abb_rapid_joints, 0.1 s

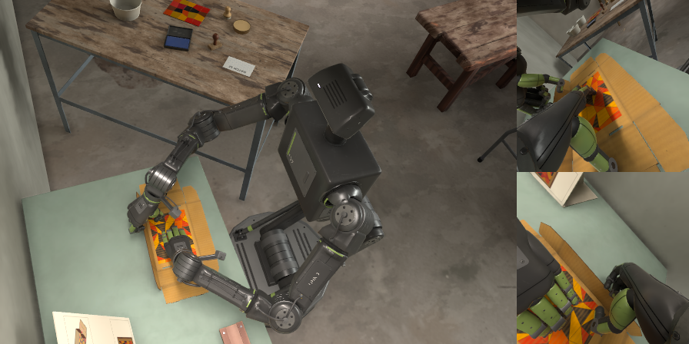R joints 57 15 -55 83 38 -86 36, 547 -34 45, -19 -4 -98, 95 25 -19, 22, tips 16 18 107, 18 65 102, 7 43 75, -10 40 66, -21 39 59. L joints 47 31 -53 89 82 -73 -51, 463 75 -4, 1 -1 -100, 2 100 -1, 96, tips 15 37 106, 21 -130 107, 4 -131 108, -13 -131 105, -31 -125 84. Torso joints 382. Base. Camera 601 602 1371, -29 -47 -83, -94 32 15
T_ROB_R: MoveAbsJ [56.7,14.6,-54.9,83.4,38.2,-86.5,36.1], vmax, fine, tool0;
T_ROB_R: g_MoveTo 21.6;
T_ROB_R: Set_thumb [16.0,17.6,106.6];
T_ROB_R: Set_index [18.3,65.3,102.4];
T_ROB_R: Set_middle [6.5,43.0,74.5];
T_ROB_R: Set_ring [-10.0,40.0,66.0];
T_ROB_R: Set_little [-21.3,38.9,59.2];
T_ROB_L: MoveAbsJ [47.2,30.7,-53.0,88.5,81.5,-72.9,-50.5], vmax, fine, tool0;
T_ROB_L: g_MoveTo 96.0;
T_ROB_L: Set_thumb [14.9,36.6,105.9];
T_ROB_L: Set_index [20.7,-129.9,107.2];
T_ROB_L: Set_middle [4.3,-130.7,107.5];
T_ROB_L: Set_ring [-12.7,-130.6,104.7];
T_ROB_L: Set_little [-30.6,-124.9,83.5];
Set_torso [381.8];
Set_base [0.0,0.0,0.0];

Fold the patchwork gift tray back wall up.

T_ROB_R: MoveAbsJ [55.1,16.0,-54.9,88.7,38.2,-89.3,38.3], vmax, fine, tool0;
T_ROB_R: g_MoveTo 21.8;
T_ROB_R: Set_thumb [16.3,17.6,107.0];
T_ROB_R: Set_index [17.3,66.3,105.4];
T_ROB_R: Set_middle [6.5,43.0,74.6];
T_ROB_R: Set_ring [-10.1,40.1,66.5];
T_ROB_R: Set_little [-21.0,38.8,59.0];
T_ROB_L: MoveAbsJ [48.0,29.8,-55.2,86.9,78.3,-74.0,-48.2], vmax, fine, tool0;
T_ROB_L: Set_thumb [12.6,34.7,107.3];
T_ROB_L: Set_middle [-2.9,-108.8,117.5];
T_ROB_L: Set_ring [-12.6,-130.6,104.6];
T_ROB_L: Set_little [-30.4,-125.1,83.6];
